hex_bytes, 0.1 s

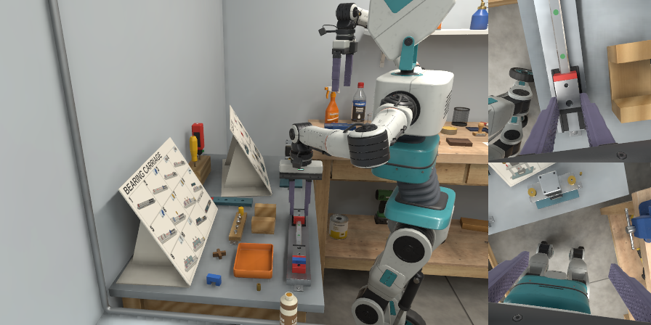R 364 236 1473, 0 100 0, 52 0 85, 128. L 167 576 1112, 0 100 0, -99 0 13, 34. Base. Camera 623, -1 34 94, 100 2 0

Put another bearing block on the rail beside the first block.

8008008008008008000008187FC800800800800FFF800800800
